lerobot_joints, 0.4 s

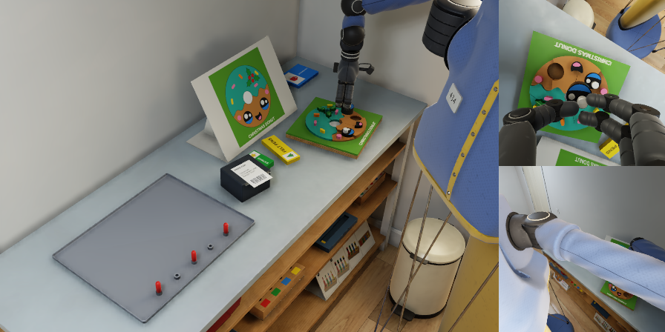R joints 95 134 -113 126 -76 -11 17, 126 -708 127, 2 5 -100, 44 90 6, 4, tips 0 -16 159, 15 16 161, -15 6 159. Torso joints 854. Camera 852 949 1276, -18 -76 -63, -98 22 1
{"j1.pos": 95.1, "j2.pos": 133.6, "j3.pos": -112.9, "j4.pos": 126.1, "j5.pos": -75.6, "j6.pos": -11.2, "j7.pos": 17.5, "grip.pos": 3, "thumb_x.pos": 0.0, "thumb_y.pos": -16.2, "thumb_z.pos": 159.5, "index_x.pos": 15.2, "index_y.pos": 15.8, "index_z.pos": 161.4, "middle_x.pos": -15.2, "middle_y.pos": 5.6, "middle_z.pos": 159.0, "t1.pos": 854.0}

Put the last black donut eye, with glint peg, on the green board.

{"j1.pos": 88.8, "j2.pos": 135.4, "j3.pos": -117.3, "j4.pos": 119.5, "j5.pos": -64.1, "j6.pos": -10.2, "j7.pos": 14.3, "grip.pos": 0, "thumb_x.pos": 0.0, "thumb_y.pos": -10.2, "thumb_z.pos": 156.5, "index_x.pos": 15.2, "index_y.pos": 5.8, "index_z.pos": 156.4, "middle_x.pos": -15.2, "middle_y.pos": 4.5, "middle_z.pos": 157.9, "t1.pos": 858.0}
